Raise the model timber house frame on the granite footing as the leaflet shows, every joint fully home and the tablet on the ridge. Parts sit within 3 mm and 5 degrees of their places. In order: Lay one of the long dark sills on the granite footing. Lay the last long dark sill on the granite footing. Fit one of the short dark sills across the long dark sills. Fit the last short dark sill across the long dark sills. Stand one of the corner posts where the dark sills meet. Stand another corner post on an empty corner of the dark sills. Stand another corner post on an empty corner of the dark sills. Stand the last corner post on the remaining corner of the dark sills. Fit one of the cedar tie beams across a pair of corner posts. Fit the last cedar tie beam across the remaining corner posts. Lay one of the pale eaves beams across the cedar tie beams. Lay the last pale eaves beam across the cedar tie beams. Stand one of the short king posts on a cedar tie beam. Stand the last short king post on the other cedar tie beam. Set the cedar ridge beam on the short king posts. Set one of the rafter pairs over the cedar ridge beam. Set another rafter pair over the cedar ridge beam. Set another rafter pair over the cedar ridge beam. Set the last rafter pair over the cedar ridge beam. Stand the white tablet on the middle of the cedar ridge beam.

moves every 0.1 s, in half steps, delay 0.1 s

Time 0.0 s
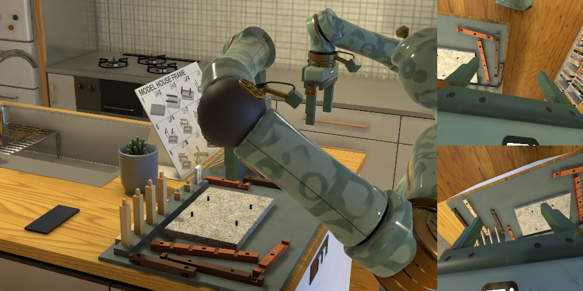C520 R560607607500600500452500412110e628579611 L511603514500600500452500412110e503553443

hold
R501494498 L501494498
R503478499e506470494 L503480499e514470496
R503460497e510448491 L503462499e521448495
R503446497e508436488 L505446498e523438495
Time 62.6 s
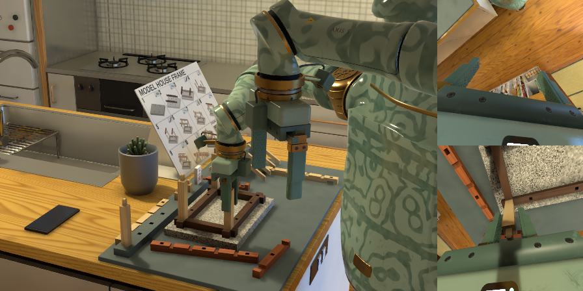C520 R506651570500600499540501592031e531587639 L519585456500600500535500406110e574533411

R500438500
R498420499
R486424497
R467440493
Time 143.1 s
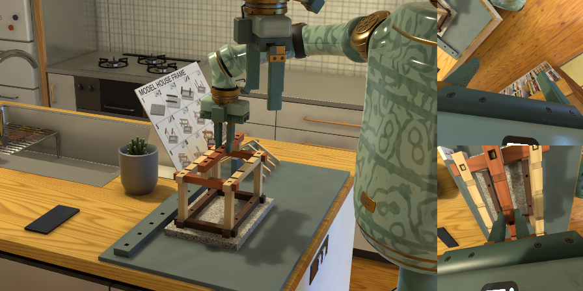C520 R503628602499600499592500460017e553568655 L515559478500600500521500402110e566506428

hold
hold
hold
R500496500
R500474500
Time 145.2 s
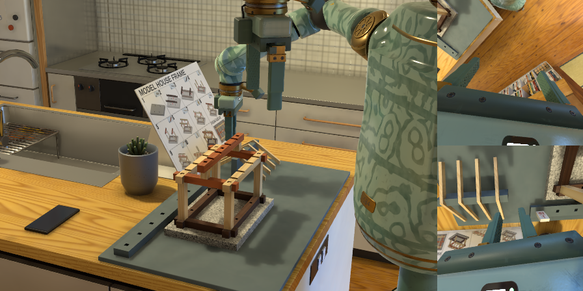C520 R508643666501600499471499404031e571550662 L515559478500600500521500402110e566506428

R502552524500518500500
R501532504
hold
R501500498
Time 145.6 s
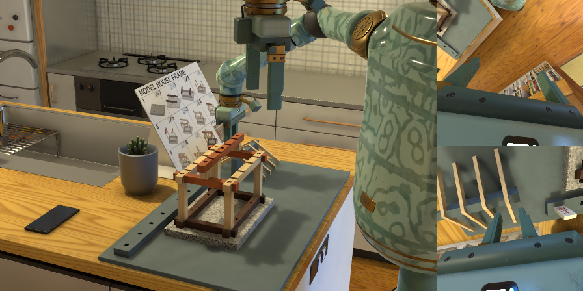C520 R508652671501600499459499409031e568556662 L515559478500600500521500402110e566506428

hold
R500502500502500501490
R497508501
R495518502502498501500
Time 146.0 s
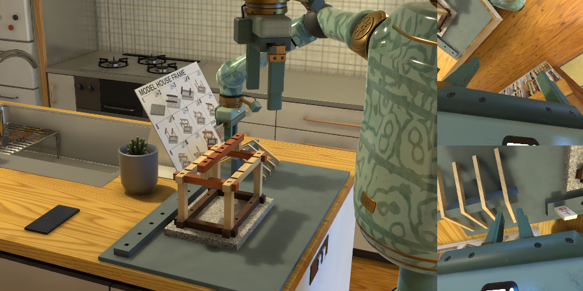C520 R508653671500600500459500409021e568556662 L515559478500600500521500402110e566506428

R495530502
R497540501
R499544502502500501500
R500542500
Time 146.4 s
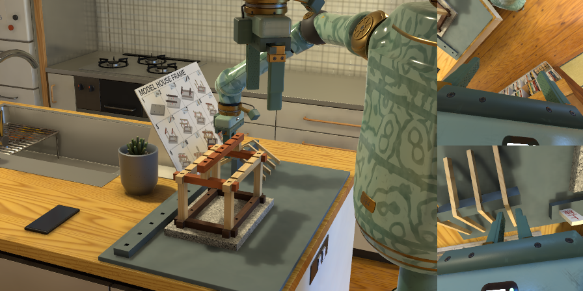C520 R508660671500600500460500408021e566560661 L515559478500600500521500402110e566506428

R501526498
hold
hold
hold
R500498500499500502479
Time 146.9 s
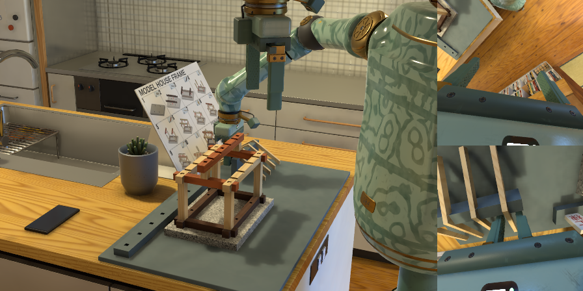C520 R508664671500600501460501408021e564564660 L515559478500600500521500402110e566506428

hold
R502500501500500500500
hold
R501484498
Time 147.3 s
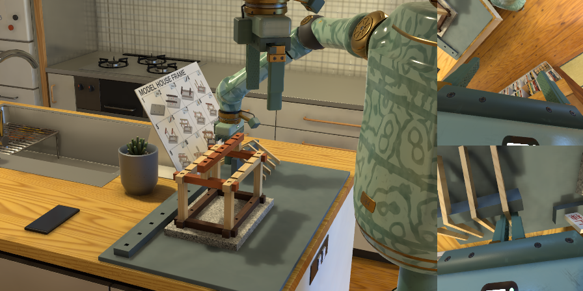C520 R508664671499600501460500408007e564563660 L515559478500600500521500402110e566506428

R501460496
R498434482
R493420459
R488414438
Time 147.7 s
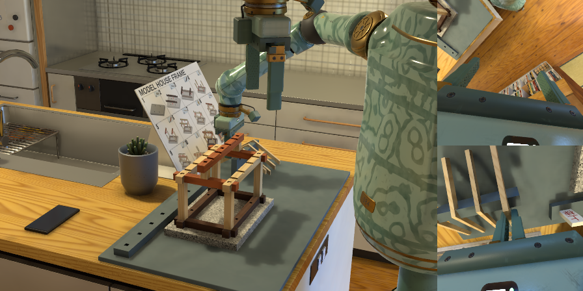C520 R508659671500600501460501408007e566559661 L515559478500600500521500402110e566506428

R486414425
R485416421
R485418423
R484418420
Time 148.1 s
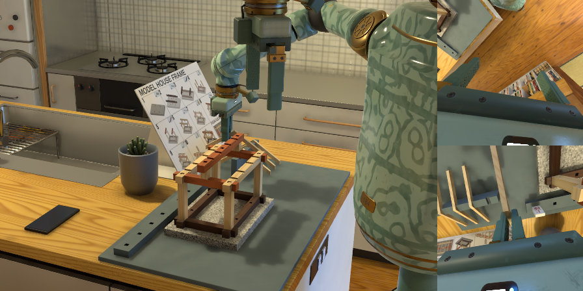C520 R504639656499600501460501408007e570551662 L515559478500600500521500402110e566506428

R484418420
R482428417
R481442411
R477466403
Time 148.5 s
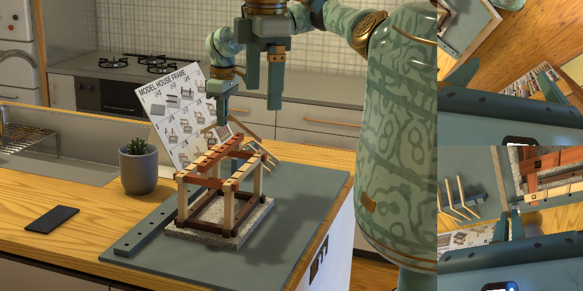C520 R501622639499600501460501408007e569551662 L515559478500600500521500402110e566506428

R476488394498500499500
R474502387e430560469
R474506387
R475504390
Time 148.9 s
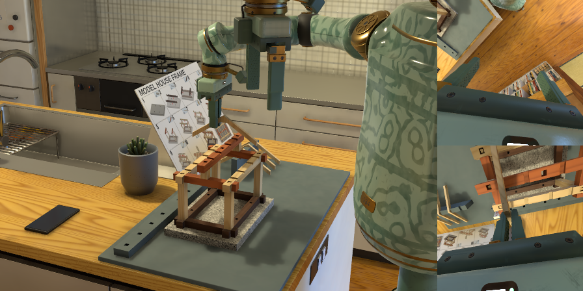C520 R496619618500600500459500409007e557562658 L515559478500600500521500402110e566506428

R476506388
R476508392
R478514405
R484524431
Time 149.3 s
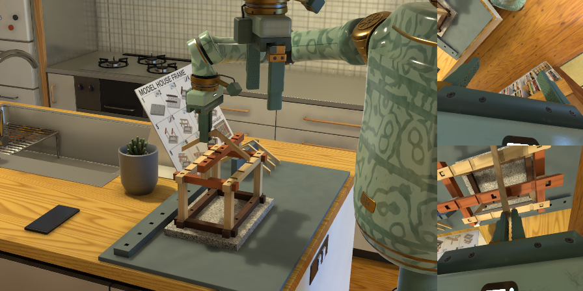C520 R491620597500600500459500409007e541572646 L515559478500600500521500402110e566506428

R493536459
R500534483497500501500
R501518496
hold
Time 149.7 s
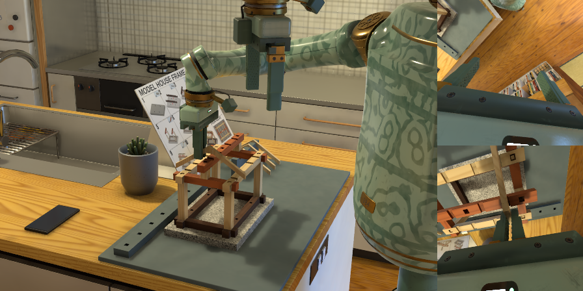C520 R488626584500600500459500409007e536577640 L515559478500600500521500402110e566506428

hold
R500500500
R500502500
R502508501501500498500
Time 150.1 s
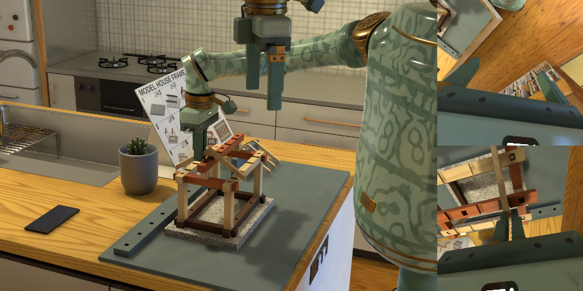C520 R488627584500600499459499409007e536578640 L515559478500600500521500402110e566506428

R503510499
R501510498
R500510500
R502510501
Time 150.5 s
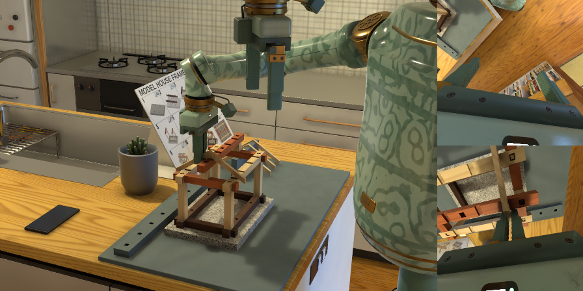C520 R488629584501600499459500409007e536578639 L515559478500600500521500402110e566506428

hold
hold
hold
hold
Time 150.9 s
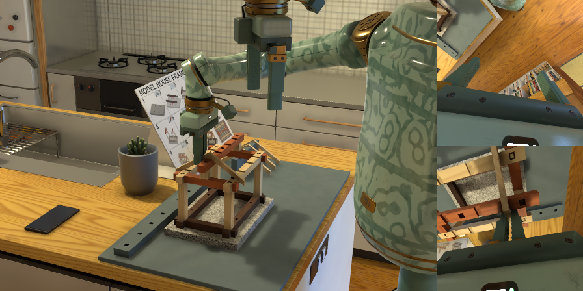C520 R488629584500600499459499409007e536579640 L515559478500600500521500402110e566506428

hold
R502504501501500498514
hold
hold
hold
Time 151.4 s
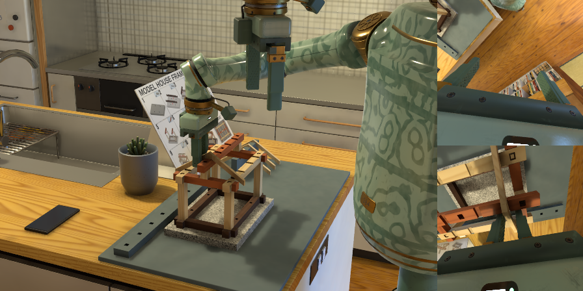C520 R488630584501600500459500409021e536579639 L515559478500600500521500402110e566506428

R502486501
R502462501
R502446507
R506442519
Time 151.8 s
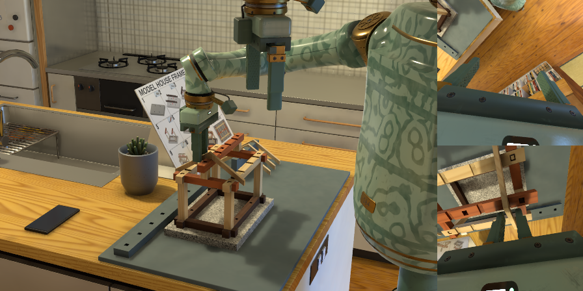C520 R488625584501600500459500409021e536577640 L515559478500600500521500402110e566506428

R513458541
R519486568
R523512586
R525524598
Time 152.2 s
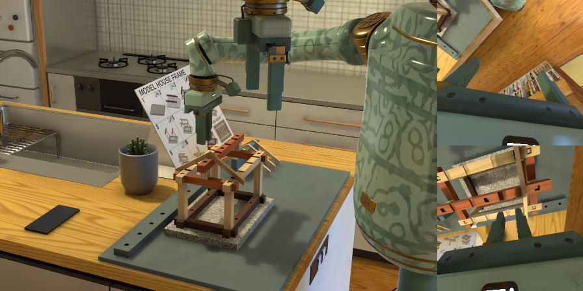C520 R491619595500600500459500409021e540571646 L515559478500600500521500402110e566506428

R528526603
R528526603
R526526600
R526526602
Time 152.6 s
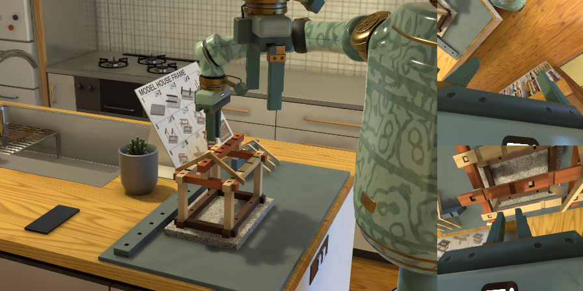C520 R496625616500600500460500409021e555565656 L515559478500600500521500402110e566506428

R526526602
R526526602
R526528600
R526530602
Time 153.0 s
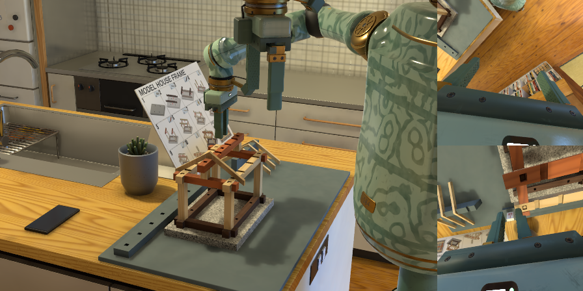C520 R502631638501600500460500408021e566555661 L515559478500600500521500402110e566506428

R524532600
R524534600
R526534600
R524534600501500503500
